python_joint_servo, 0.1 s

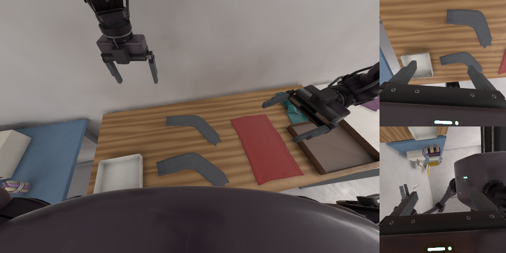R joints 12 91 -4 111 -80 81 21, 323 -247 439, -30 93 -22, -95 -30 6, 110. L joints 147 27 -131 98 -75 47 149, 482 172 447, 0 0 -100, 0 -100 0, 110. Torso joints 857. Base. Head 0 57. Camera 125 -2 715, 54 0 -84, 0 -100 0
right.servo_j([0.203, 1.589, -0.077, 1.940, -1.393, 1.406, 0.359])
right.gripper.move(0.110)
left.servo_j([2.571, 0.463, -2.290, 1.707, -1.310, 0.827, 2.596])
left.gripper.move(0.110)
torso.move(0.857)
base.move(0.000, 0.000, 0.000)
head.move(0.002, 1.000)

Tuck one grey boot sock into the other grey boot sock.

right.servo_j([0.430, 1.505, -0.389, 1.923, -1.373, 1.359, 0.325])
left.servo_j([2.570, 0.464, -2.290, 1.708, -1.309, 0.825, 2.598])
torso.move(0.858)
